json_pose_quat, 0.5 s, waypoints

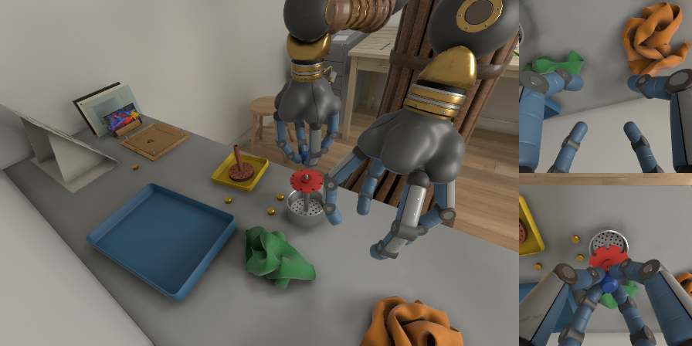R 696 -11 201, 4 1 -100, 56 82 3, 17, tips 0 -14 179, 21 0 178, 1 23 179, -16 0 179. L 791 199 222, 40 -2 -92, -53 81 -25, 89, tips 0 55 179, 54 0 179, 0 -54 179, -54 0 178. Camera 1059 283 564, -46 -60 -66, -73 68 -12
{"right": {"position": [0.696, -0.011, 0.201], "rotation": [0.017, 0.296, 0.955, 0.011], "gripper": 0.017, "thumb": [0.000, -0.014, 0.179], "index": [0.021, 0.000, 0.178], "middle": [0.001, 0.023, 0.179], "ring": [-0.016, 0.000, 0.179]}, "left": {"position": [0.791, 0.199, 0.222], "rotation": [0.189, -0.298, 0.933, -0.073], "gripper": 0.089, "thumb": [0.000, 0.055, 0.179], "index": [0.054, 0.000, 0.179], "middle": [0.000, -0.054, 0.179], "ring": [-0.054, 0.000, 0.178]}}

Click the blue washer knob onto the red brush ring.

{"right": {"position": [0.703, 0.000, 0.174], "rotation": [0.002, 0.297, 0.955, -0.001], "gripper": 0.003, "thumb": [0.000, 0.002, 0.169], "index": [-0.003, 0.000, 0.164], "middle": [0.000, -0.005, 0.164], "ring": [0.009, 0.000, 0.163]}, "left": {"position": [0.795, 0.208, 0.225], "rotation": [0.201, -0.297, 0.930, -0.077], "thumb": [0.000, 0.054, 0.178], "index": [0.054, 0.001, 0.179]}}
